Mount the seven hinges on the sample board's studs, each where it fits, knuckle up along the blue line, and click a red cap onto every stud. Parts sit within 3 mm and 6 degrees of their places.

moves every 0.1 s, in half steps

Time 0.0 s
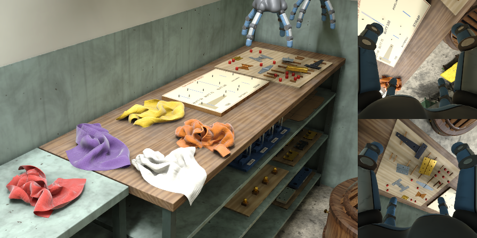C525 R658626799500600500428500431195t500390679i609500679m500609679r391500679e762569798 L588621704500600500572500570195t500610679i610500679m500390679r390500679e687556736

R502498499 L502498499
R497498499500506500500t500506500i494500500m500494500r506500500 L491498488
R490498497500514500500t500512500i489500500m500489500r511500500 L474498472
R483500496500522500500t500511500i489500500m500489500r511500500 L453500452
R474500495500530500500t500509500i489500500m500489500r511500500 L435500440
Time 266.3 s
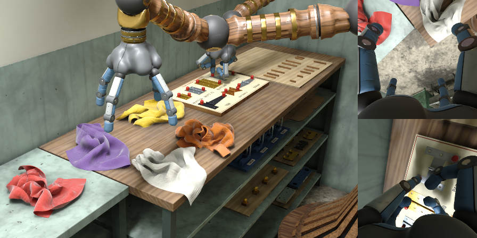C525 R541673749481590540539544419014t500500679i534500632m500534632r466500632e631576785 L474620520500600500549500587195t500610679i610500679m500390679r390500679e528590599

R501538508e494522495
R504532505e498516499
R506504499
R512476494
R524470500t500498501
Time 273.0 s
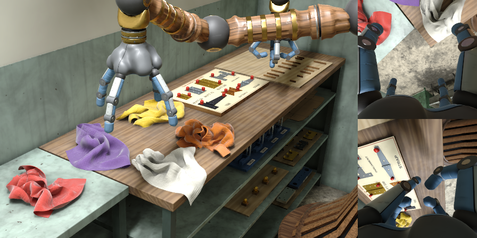C525 R598650708500600500494500400014t500500679i534500632m500534632r466500632e653582797 L474620520500600500549500587195t500610679i610500679m500390679r390500679e528590599

hold
Rt500494503i501500505m500501505r499500505
Rt500468510i512500525m500512525r488500525
Rt500429511i540500544m500540544r460500544
Rt500414502i560500541m500560541r440500541
Rt500422490i558500523m500558523r442500523
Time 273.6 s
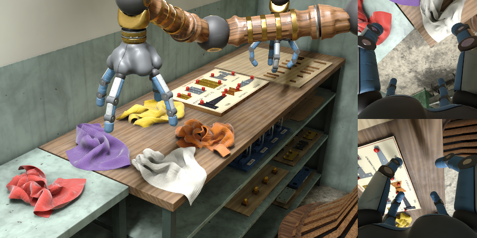C525 R598650708500600500494500400138t500422689i580500679m500580679r420500679e653582797 L474620520500600500549500587195t500610679i610500679m500390679r390500679e528590599

Ri536500505m500536505
Rr486500499
Rt500493497i509500498m500509498r491500498
hold
Rm500505499
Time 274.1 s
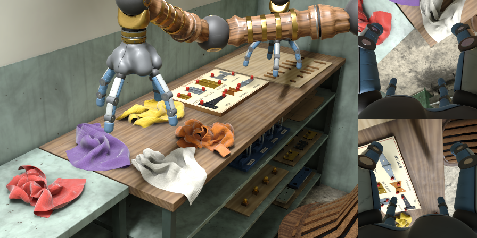C525 R598650708500600500494500400195t500389679i608500679m500608679r391500679e653582797 L474620520500600500549500587195t500610679i610500679m500390679r390500679e528590599

hold
Rt500501500
hold
hold
hold
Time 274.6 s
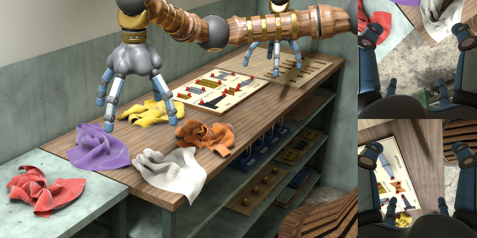C525 R598650708500600500494500400195t500390679i609500679m500610679r391500679e653582797 L474620520500600500549500587195t500610679i610500679m500390679r390500679e528590599

hold
hold
hold
hold
hold
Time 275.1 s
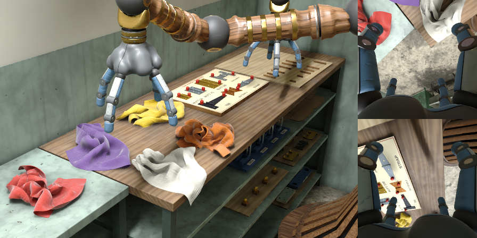C525 R598650708500600500494500400195t500390679i609500679m500610679r391500679e653582797 L474620520500600500549500587195t500610679i610500679m500390679r390500679e528590599

done
